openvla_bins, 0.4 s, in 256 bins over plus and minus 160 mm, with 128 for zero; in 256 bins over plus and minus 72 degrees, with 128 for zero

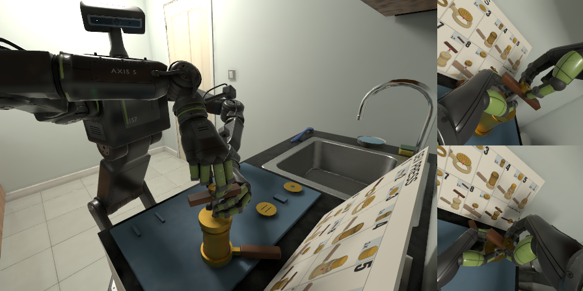R -7 83 403, 2 92 39, 47 33 -82, 20, tips 12 29 123, 24 64 124, 6 63 124, -9 40 59, -21 40 53. L -5 130 421, -58 44 -68, -81 -20 56, 5, tips 15 -34 124, 24 -54 125, 7 -55 125, -11 -43 56, -22 -41 51. Base. Camera 420, -3 -93 -37

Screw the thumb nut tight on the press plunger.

129 128 129 128 165 144 12 129 129 128 128 129 128 128 128 128 127 129 127 128 129 127 129 128 128 128 128 128 0 128 128 128 128 128 128 128 128 128 128 128 128 128 128 128 128 128 128
